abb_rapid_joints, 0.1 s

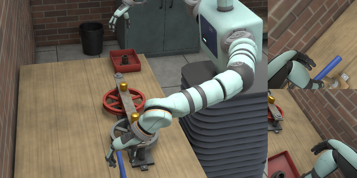R joints 81 108 -68 131 103 -55 47, 433 -300 201, -1 4 -100, 95 32 0, 70, tips 13 -2 105, 18 80 106, 4 81 105. L joints 82 87 -84 58 136 -55 -5, 588 566 161, 0 -4 -100, -100 3 0, 38, tips 12 -13 105, 18 -63 106, 1 -65 105. Torso joints 216. Base. Camera 741 1433 970, -18 -83 -53, -98 21 0
T_ROB_R: MoveAbsJ [80.7,108.3,-67.6,131.3,103.4,-55.3,46.7], vmax, fine, tool0;
T_ROB_R: g_MoveTo 69.8;
T_ROB_R: Set_thumb [12.7,-1.9,104.6];
T_ROB_R: Set_index [18.2,80.4,105.6];
T_ROB_R: Set_middle [3.5,80.6,105.3];
T_ROB_L: MoveAbsJ [82.3,87.3,-83.8,58.2,135.9,-55.3,-5.1], vmax, fine, tool0;
T_ROB_L: g_MoveTo 38.3;
T_ROB_L: Set_thumb [11.9,-12.9,104.8];
T_ROB_L: Set_index [18.0,-62.9,105.5];
T_ROB_L: Set_middle [1.5,-64.7,105.1];
Set_torso [216.2];
Set_base [0.0,0.0,0.0];

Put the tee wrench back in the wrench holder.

T_ROB_R: MoveAbsJ [80.7,108.5,-67.6,131.5,103.4,-55.3,46.7], vmax, fine, tool0;
T_ROB_R: g_MoveTo 70.4;
T_ROB_R: Set_thumb [12.8,-2.4,104.6];
T_ROB_R: Set_index [18.1,80.6,105.6];
T_ROB_R: Set_middle [3.6,80.8,105.3];
T_ROB_L: MoveAbsJ [83.2,94.8,-83.5,67.7,134.1,-55.7,-1.6], vmax, fine, tool0;
T_ROB_L: g_MoveTo 66.4;
T_ROB_L: Set_thumb [12.9,2.1,104.7];
T_ROB_L: Set_index [18.0,-80.9,105.5];
T_ROB_L: Set_middle [3.5,-81.7,105.0];
Set_base [0.0,-0.2,0.0];
